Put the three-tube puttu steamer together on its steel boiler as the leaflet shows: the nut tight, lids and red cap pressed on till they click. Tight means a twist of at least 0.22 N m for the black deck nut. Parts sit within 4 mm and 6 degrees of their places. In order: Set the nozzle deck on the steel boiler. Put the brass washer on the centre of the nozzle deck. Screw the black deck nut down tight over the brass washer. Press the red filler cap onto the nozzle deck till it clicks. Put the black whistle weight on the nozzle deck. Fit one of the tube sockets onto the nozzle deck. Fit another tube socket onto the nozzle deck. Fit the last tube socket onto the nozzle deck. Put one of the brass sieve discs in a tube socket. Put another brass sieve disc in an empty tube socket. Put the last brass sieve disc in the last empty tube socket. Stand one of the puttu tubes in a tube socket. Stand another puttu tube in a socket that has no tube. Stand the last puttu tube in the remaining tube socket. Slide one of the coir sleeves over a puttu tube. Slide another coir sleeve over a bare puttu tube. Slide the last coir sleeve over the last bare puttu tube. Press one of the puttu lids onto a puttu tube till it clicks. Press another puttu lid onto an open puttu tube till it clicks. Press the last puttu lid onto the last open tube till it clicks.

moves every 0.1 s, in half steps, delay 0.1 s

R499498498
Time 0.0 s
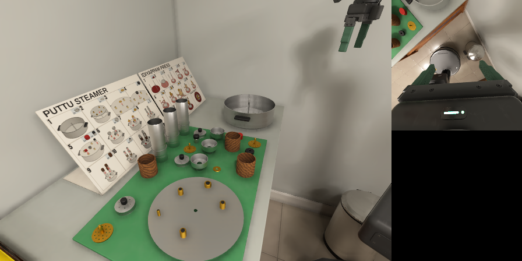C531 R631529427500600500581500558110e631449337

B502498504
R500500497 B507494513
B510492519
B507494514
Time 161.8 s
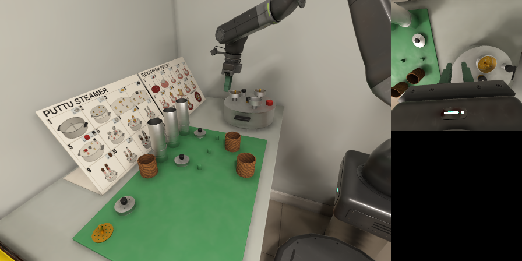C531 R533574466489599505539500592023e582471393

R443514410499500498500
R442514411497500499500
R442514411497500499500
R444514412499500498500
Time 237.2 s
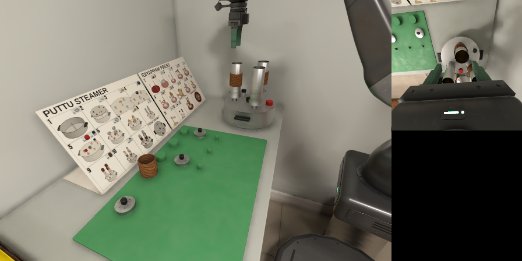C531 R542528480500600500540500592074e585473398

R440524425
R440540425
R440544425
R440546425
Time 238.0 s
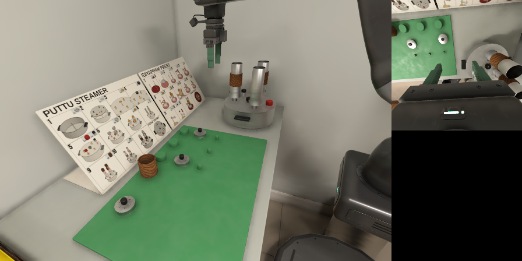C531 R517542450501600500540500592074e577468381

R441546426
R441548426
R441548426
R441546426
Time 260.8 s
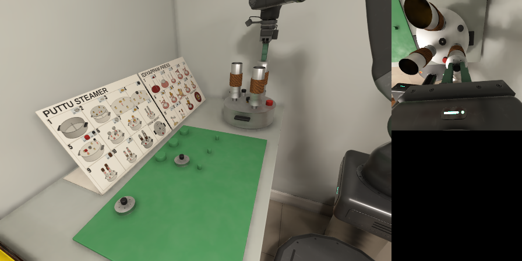C531 R578546488500600500539500592016e602467400

R501502497
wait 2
R501508497
R501514497
R501520497
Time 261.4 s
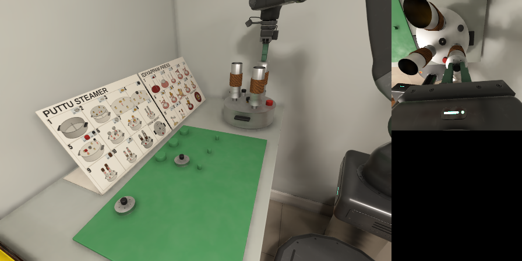C531 R578546488500600500539500592016e601467400

R501524497
hold
hold
R501510497
R501500497497500499516
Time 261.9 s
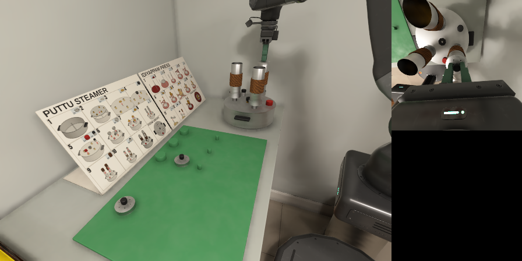C531 R578547488500600501539499592016e601467400

R500496496
R500496496
hold
hold
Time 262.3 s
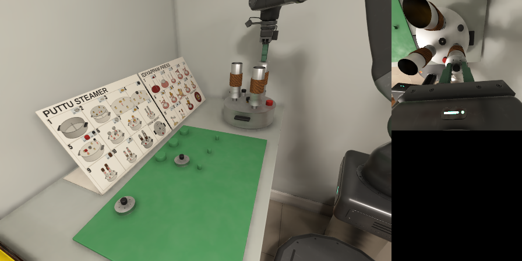C531 R578546488500600500539500592032e601468400

hold
R501494497
R501474497
R499454496
R493450488
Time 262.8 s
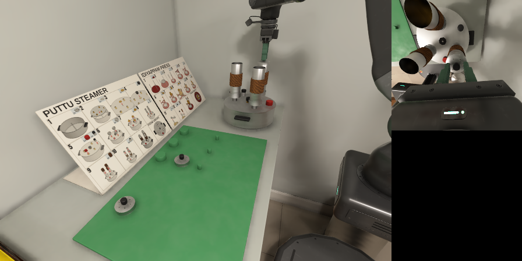C531 R578545488500600500539500592032e602467400

R483460479
R465486460
R447510441
R434526429
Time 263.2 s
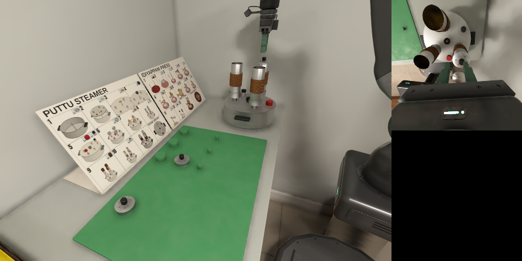C531 R574537483500600500539500592032e601465396

R430530425
R429532423
R429530423
R429532423
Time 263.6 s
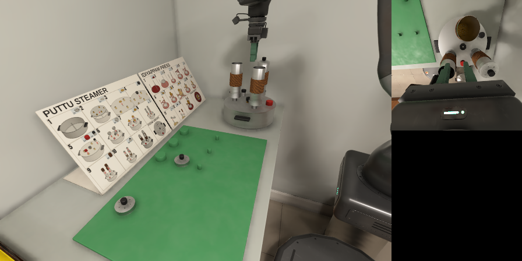C531 R559543468501600500539500592032e597461386

R429532423
R429532423
R429532423
R429532423
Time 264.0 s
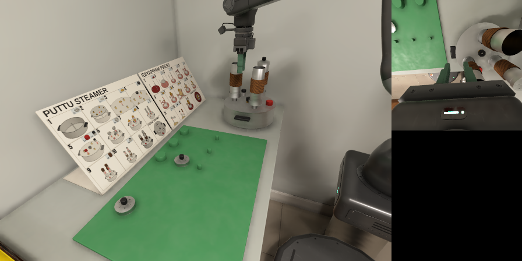C531 R542551451501600500539500592032e592460379

R429530423
R429530423
R428532425
R430534425
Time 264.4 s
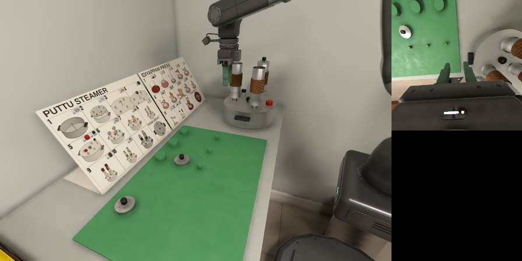C531 R526558434501600500539500592032e585461373

R430532425
R430530425
R430532425
R430532425
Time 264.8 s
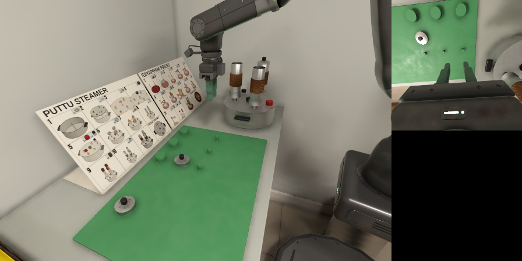C531 R510566417501600500539500592032e575464368

R430532425
R432536426
R434544429
R442560439
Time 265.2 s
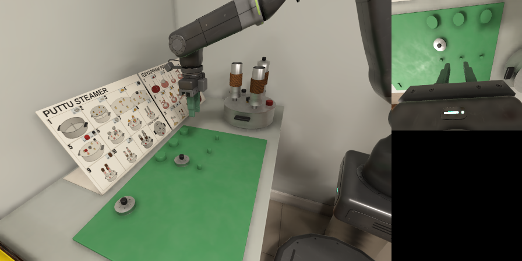C531 R494573401501600500539500592032e565470362

R454576449
R472584466
R485580482
R495562493
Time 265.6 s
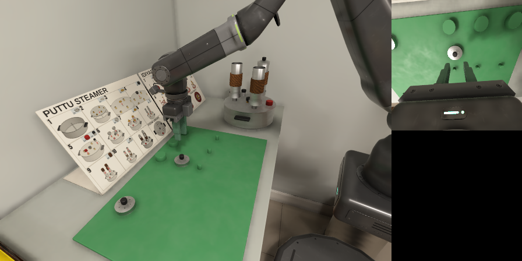C531 R483590389501600500539500592032e553479358

R501540497
R504518500
R503504501
hold
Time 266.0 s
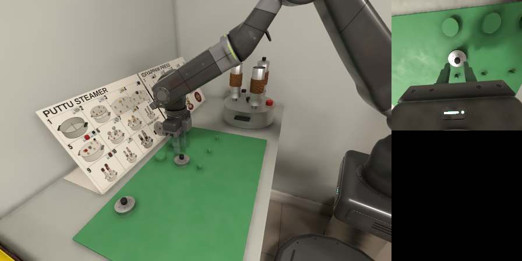C531 R482600388501600500539500592032e549484358

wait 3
R503498503
hold
R505498502
hold
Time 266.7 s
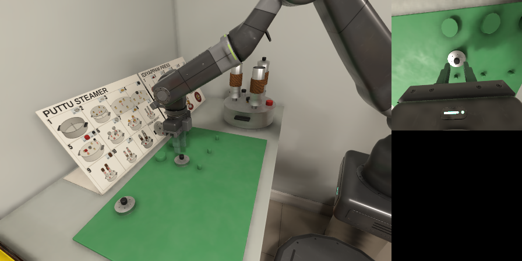C531 R482600389500600500539500592032e549484359

hold
hold
R502512499
R502528499
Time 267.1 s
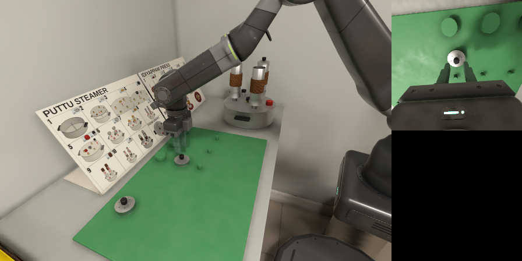C531 R483600389500600500539500592032e549484359

R502536499
R502538499
R502530499
R503520501
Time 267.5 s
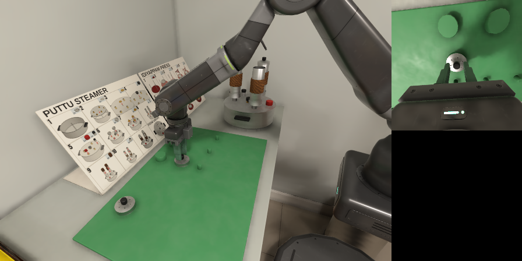C531 R483608389501600500539500592032e546488359

R503508501
hold
R502498499501500502468
hold
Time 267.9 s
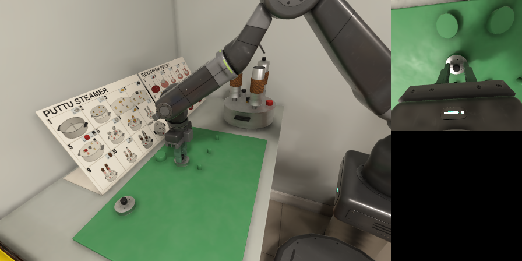C531 R483610389500600500539500592032e545489360

hold
hold
hold
hold
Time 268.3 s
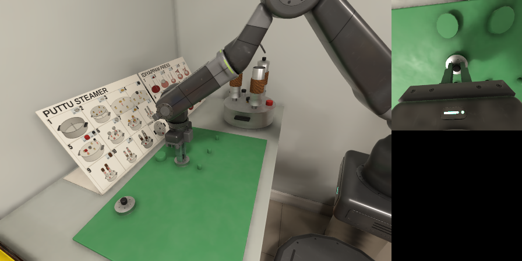C531 R483610389500600500539500592017e545489359

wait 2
R503474501
R503448501
R507420506
R511404511
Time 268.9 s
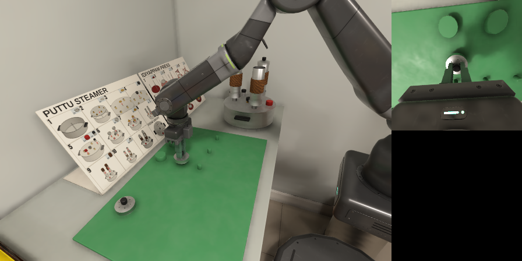C531 R482607389500600500539500592016e547486359

R518398525
R526404539
R538414552501500502500
R546426562
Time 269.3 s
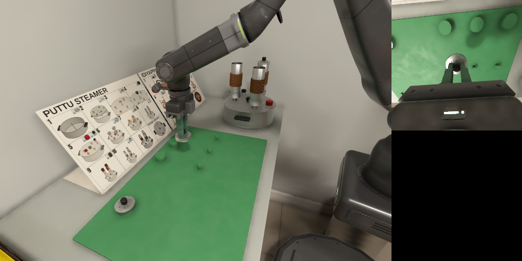C531 R485586393499600500539500592016e557476360

R552438572501500504500
R554450578
R556456581501500504500
R556458583
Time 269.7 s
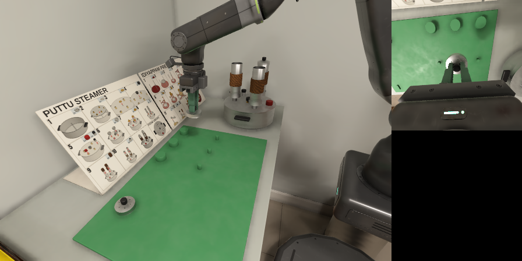C531 R497570409497600501539501592016e568468365

R558458582503500501500
R558460582503500503500
R557458581
R557458581503502503500
